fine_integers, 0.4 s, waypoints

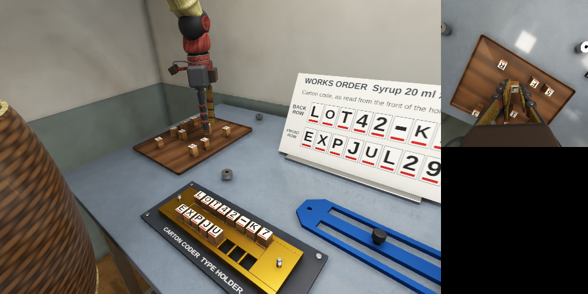R 617 -155 72, 0 0 -100, -99 -15 0, 19. Base. Camera -24 -451 370, 81 33 -49, 32 -94 -9
61738,-15526,7204,23815,-20483,13,1912,0,0,0

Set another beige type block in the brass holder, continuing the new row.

56592,-17884,10741,26975,-16183,-87,1197,20,-43,1
